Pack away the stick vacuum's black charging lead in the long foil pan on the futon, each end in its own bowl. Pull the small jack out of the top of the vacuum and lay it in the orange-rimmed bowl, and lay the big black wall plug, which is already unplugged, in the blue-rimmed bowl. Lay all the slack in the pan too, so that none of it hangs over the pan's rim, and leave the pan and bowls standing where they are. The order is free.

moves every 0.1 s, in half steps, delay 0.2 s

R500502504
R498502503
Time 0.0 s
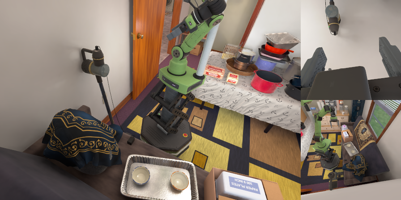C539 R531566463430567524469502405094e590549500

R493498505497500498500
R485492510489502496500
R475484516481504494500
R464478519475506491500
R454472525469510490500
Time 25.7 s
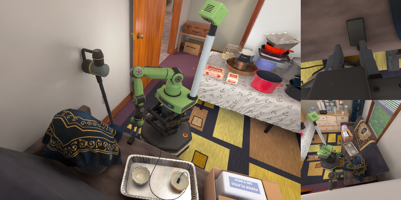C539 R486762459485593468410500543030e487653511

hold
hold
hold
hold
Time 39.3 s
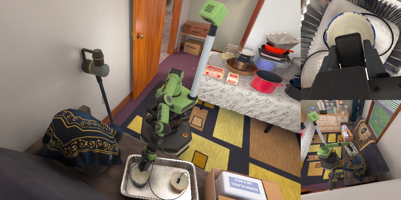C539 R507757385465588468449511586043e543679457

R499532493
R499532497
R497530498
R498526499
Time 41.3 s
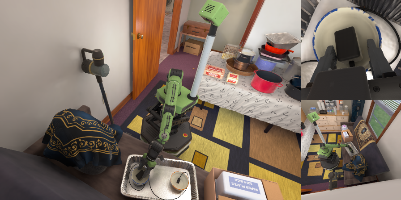C539 R506766384462587468449509586055e547687457

R512422511
R513422514
R522422522
R531422531
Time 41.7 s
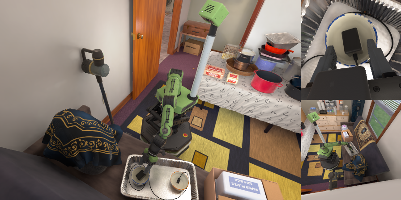C539 R509749385461586468449509585055e544664455

R542424539
R550430546
R554436546
R551442544
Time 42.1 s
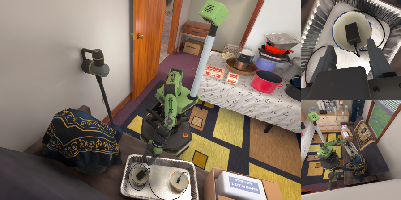C539 R516735391461586467449509585055e544643459

R538458535
R526474523
R512490511
hold
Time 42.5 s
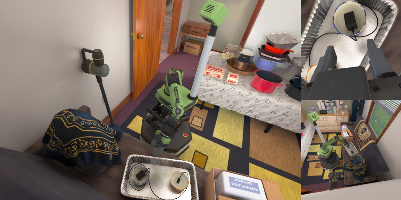C539 R525723399461586468449509585055e547631464

R501500503
hold
hold
hold
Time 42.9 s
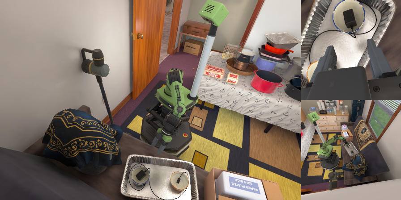C539 R526723399461587468449509585055e547631464

hold
hold
hold
hold
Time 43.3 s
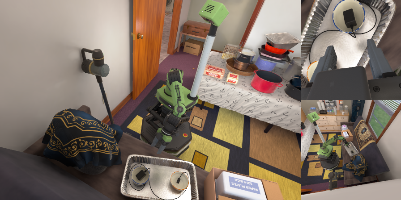C539 R526723399462587468449509585055e548631464

hold
hold
hold
hold
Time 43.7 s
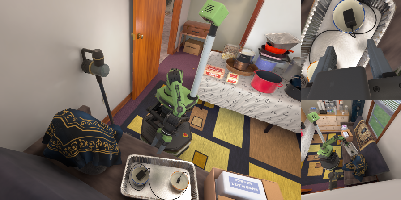C539 R526723399462587468449509585055e547631464

hold
hold
hold
hold
